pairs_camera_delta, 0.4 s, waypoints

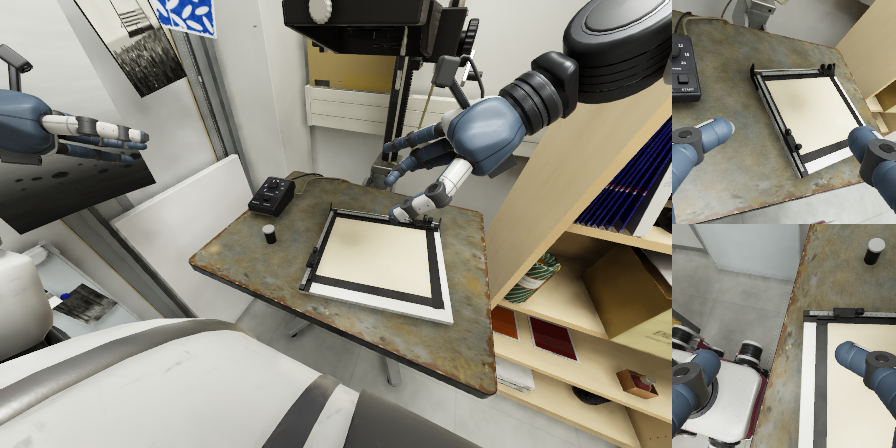R 86 -47 317, -72 49 49, 11 -62 77, 71, tips 0 -49 145, 23 103 129, 0 39 147, -23 103 129. L -339 -139 378, 74 -4 67, 67 11 -73, 71, tips 0 49 145, 23 -102 129, 0 -40 147, -23 -102 129. Camera 510, 0 -75 -66

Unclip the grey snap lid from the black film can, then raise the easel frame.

R: position x=-28 y=+19 z=+58 rotation rx=-4.1 ry=+8.8 rz=+3.6 grip=-20 thumb thumb_x=+0 thumb_y=+9 thumb_z=-1 index index_x=+0 index_y=-1 index_z=+1 middle middle_x=+0 middle_y=-14 middle_z=-2 ring ring_x=+0 ring_y=-1 ring_z=+1 | L: position x=+19 y=+59 z=+81 rotation rx=+7.1 ry=+4.0 rz=+3.0 grip=-31 thumb thumb_x=+0 thumb_y=-16 thumb_z=-1 index index_x=+0 index_y=+2 index_z=+2 middle middle_x=+0 middle_y=+24 middle_z=-4 ring ring_x=+0 ring_y=+2 ring_z=+2
